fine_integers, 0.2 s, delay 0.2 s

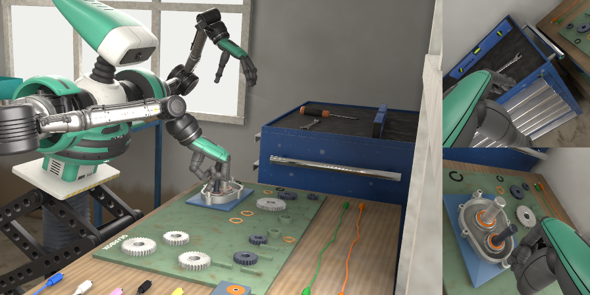R 516 -132 58, 1 1 -100, 79 61 1, 0, tips 21 44 80, 18 41 122, 6 44 74, -10 40 66, -22 39 60. L 377 331 266, 0 0 -100, -100 0 0, 96, tips 15 12 123, 21 -106 124, 4 -106 125, -13 -107 122, -28 -104 102. Base. Camera 962 -1169 422, -37 90 -23, 92 39 5
51557,-13195,5778,13809,28162,218,0,2120,4380,8032,1847,4061,12177,611,4360,7439,-1003,4021,6622,-2217,3861,5952,37746,33067,26550,22213,-22212,23,9600,1504,1199,12309,2109,-10566,12423,401,-10620,12530,-1254,-10690,12154,-2815,-10437,10222,0,0,0

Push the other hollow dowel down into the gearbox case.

51948,-13653,3938,13839,28244,-1,0,2144,4450,8057,1639,5105,12496,593,4362,7523,-1005,4022,6612,-2214,3862,5943,37933,32972,26564,22213,-22211,-2,9600,1504,1199,12309,2109,-10566,12423,401,-10620,12530,-1254,-10690,12154,-2815,-10437,10222,-4,4,2
